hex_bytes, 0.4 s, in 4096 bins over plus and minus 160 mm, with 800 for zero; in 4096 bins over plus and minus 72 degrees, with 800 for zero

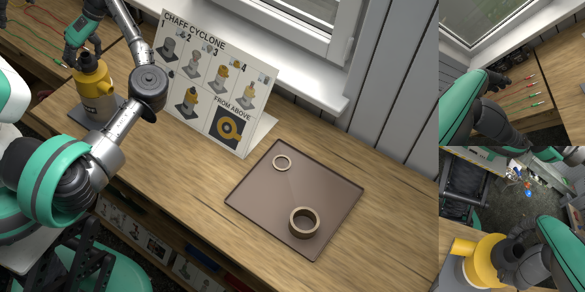R -378 1026 1023, -1 100 1, -80 0 -60, 48, tips 15 16 124, 24 78 125, 6 79 125, -10 43 56, -22 42 51. L -568 932 1120, 0 100 0, -45 0 -90, 96, tips 15 12 123, 21 -106 124, 4 -106 125, -13 -107 122, -28 -104 102. Base. Camera 1262, 0 82 58, 100 0 0

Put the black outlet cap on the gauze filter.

802801890800800800A82800800800800800800800800800800800800800800800800800800800800800000800800800800800800800800800800800800800800800800800800
